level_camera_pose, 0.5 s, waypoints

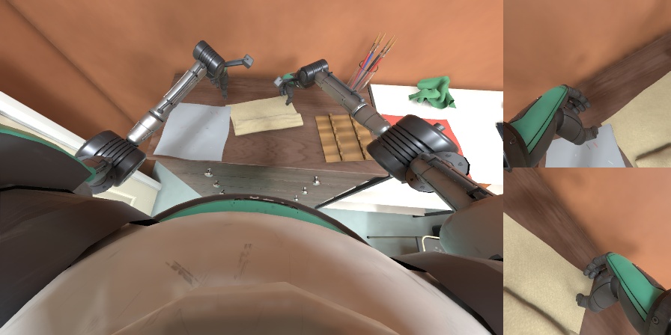R 141 548 548, 1 100 0, -27 0 96, 40, tips 15 19 124, 21 74 125, 4 75 125, -13 75 122, -28 77 109. L -106 487 526, 0 100 -1, 10 -1 -100, 40, tips 15 -19 124, 21 -74 126, 4 -75 125, -13 -75 122, -28 -77 109. Base. Head 9 66. Camera 720, 0 92 38, 100 0 0
R535637387501600500473500596040t500500500i500500500m500500500r500500500l500500500 L474622381500600499510499400040t500500500i500500500m500500500r500500500l500500500 B500500500 E500500

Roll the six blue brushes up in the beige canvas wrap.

R535639387501600500473500596040i500501500 E499500
